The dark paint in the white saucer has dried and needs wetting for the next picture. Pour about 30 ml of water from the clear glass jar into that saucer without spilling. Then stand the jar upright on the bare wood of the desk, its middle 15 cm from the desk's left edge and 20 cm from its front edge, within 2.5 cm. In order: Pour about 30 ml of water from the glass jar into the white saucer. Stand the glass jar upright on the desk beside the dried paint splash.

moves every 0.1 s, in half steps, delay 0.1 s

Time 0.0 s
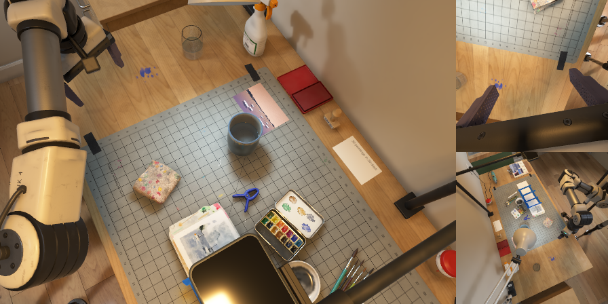C567 R439647349509600500439506421110e445609261

hold
R506506510500498498500
R515514526499494494500
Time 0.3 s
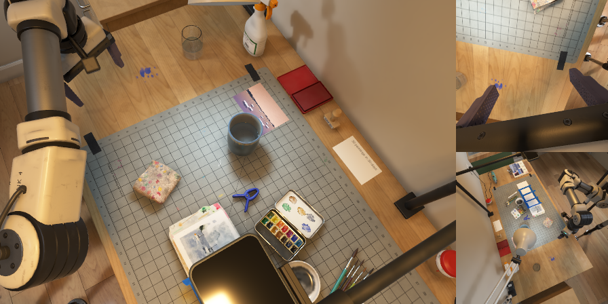C567 R440647349509600501440506420110e445609262

R524528547499484487500
R536538566500470482500
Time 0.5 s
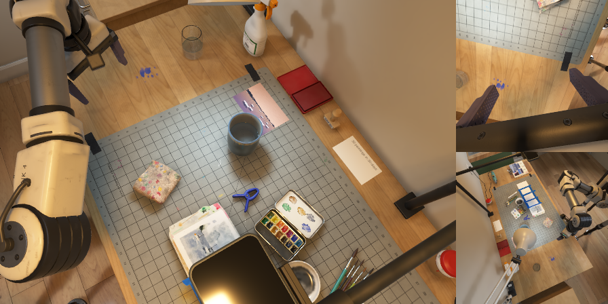C567 R442650354513599500444508417110e446609266

R542542575501460478500
R541540573499456475500
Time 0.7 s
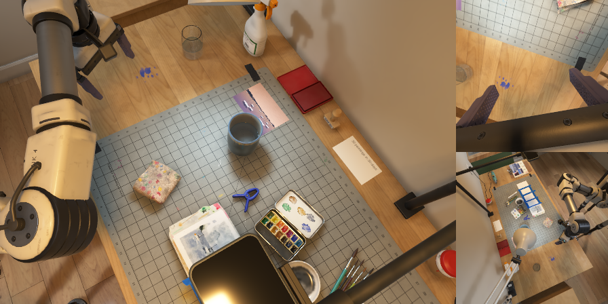C567 R447654362520598503457511410110e447611272

R538536568500454473500
R535534563502452474500
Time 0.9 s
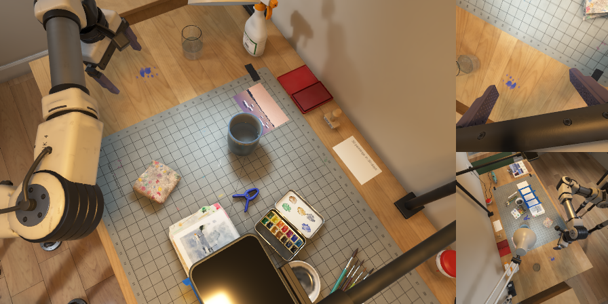C567 R451658369529596506474514404110e448612277

R532530558502450474500
R530528556502450474500
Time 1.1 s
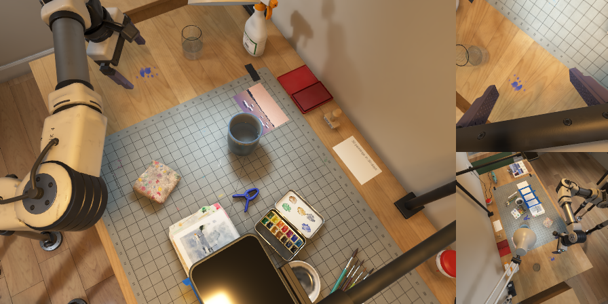C567 R455662375536593512493515401110e448614279

R530528556504452472500
R529528554504452472500
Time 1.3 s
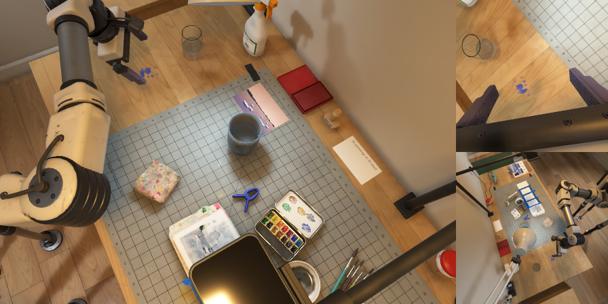C567 R458665381542589520512516402110e448615281

R527526553504452472500
R527526553504452472500
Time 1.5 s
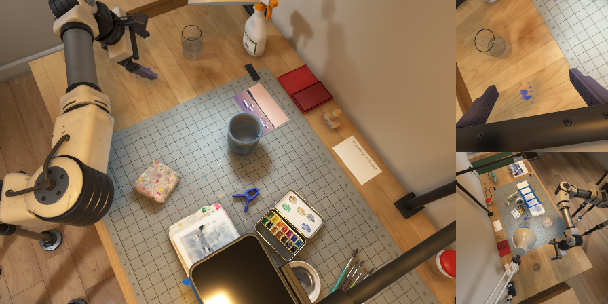C567 R461667387546584528531514406110e449617281

R526526555506454473500
R528528556507454471500
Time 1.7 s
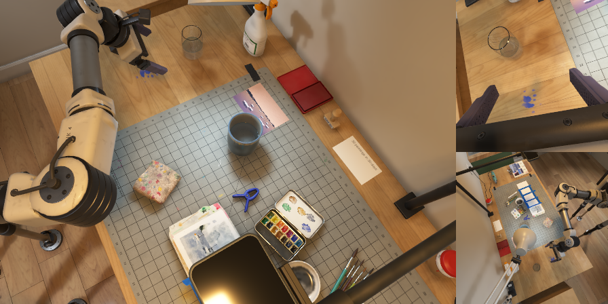C567 R464670392548579537548512413110e450620282

R529528554509456471500
R529530552509458471500
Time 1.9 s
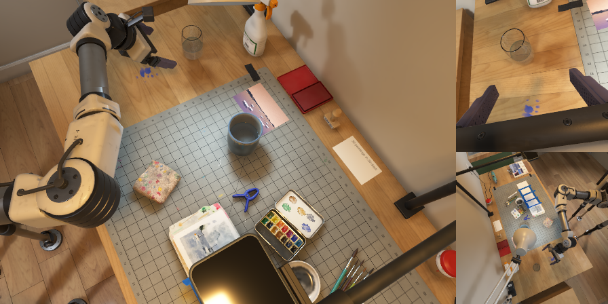C567 R467673398549573547562508422110e450623282

R527528545508466473500
R523524536507478479500
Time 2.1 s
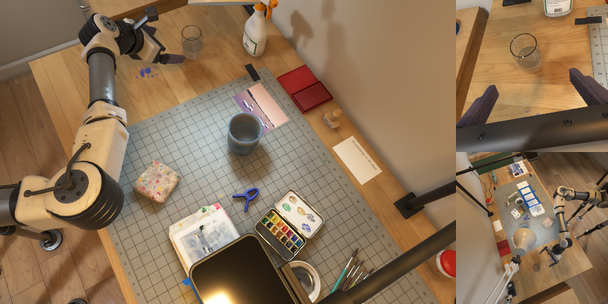C567 R470677403550567555573503431110e451626282

R516514522505488487500
hold
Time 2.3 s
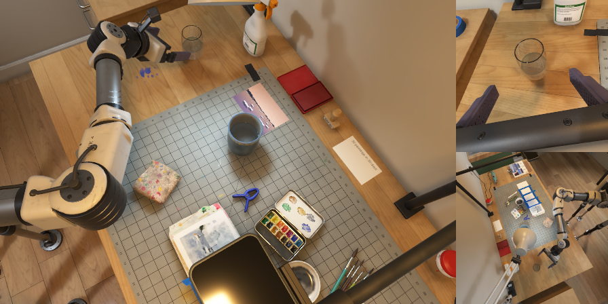C567 R472678406550563559576500435110e451629283

hold
R502502502
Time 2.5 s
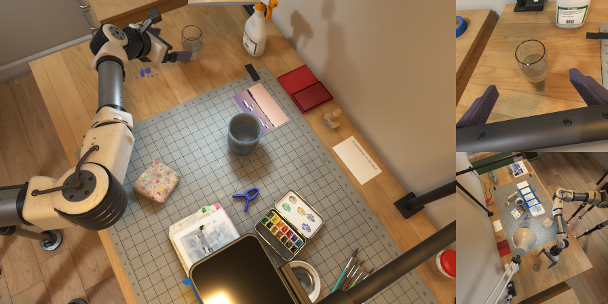C567 R472678406550563559576500435110e451629282

R508510508
R517518514
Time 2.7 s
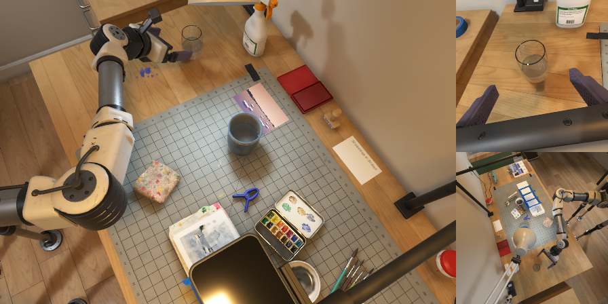C567 R473679407550563559576500435110e451630283

R527530527
R535542537500500500491
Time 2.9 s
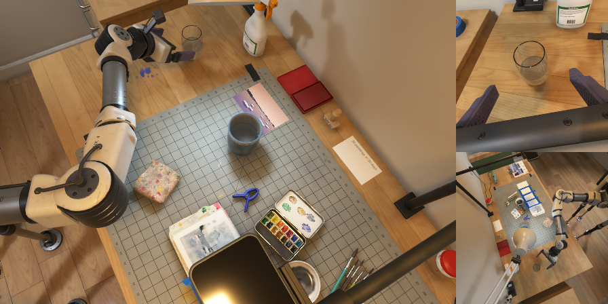C567 R475682409550563559576500435110e451632286

R538548541
R538546541500500500480
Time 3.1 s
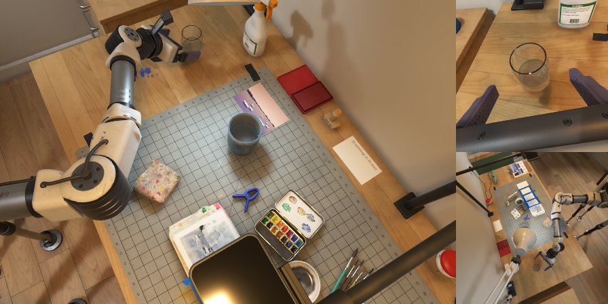C567 R480687414550563559576500435110e451636290

R532540538
R527534533500500500479
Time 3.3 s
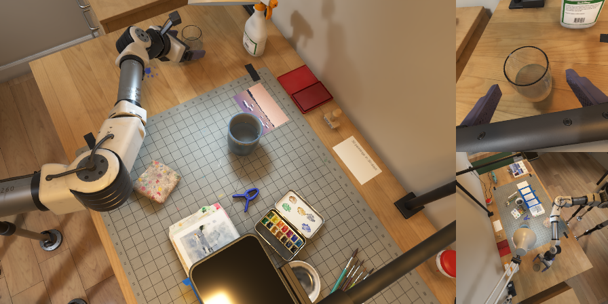C567 R483692418550563559576500435090e450639294

R519526523
R513518515
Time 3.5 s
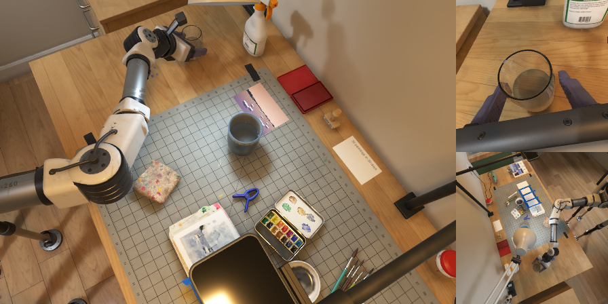C567 R486695421550563559576500435079e450641297

R506508508
R503502503
